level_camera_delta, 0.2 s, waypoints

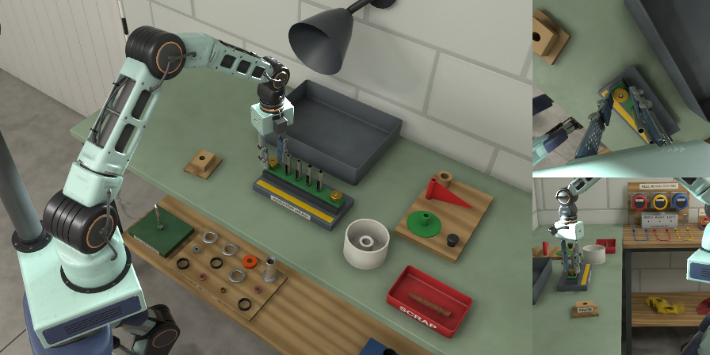R 9 1130 1180, 1 100 0, 87 -1 50, 38. Base. Camera 2025, -1 71 70, 100 1 0

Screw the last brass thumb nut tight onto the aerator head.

R500500500500441500499 B500500500
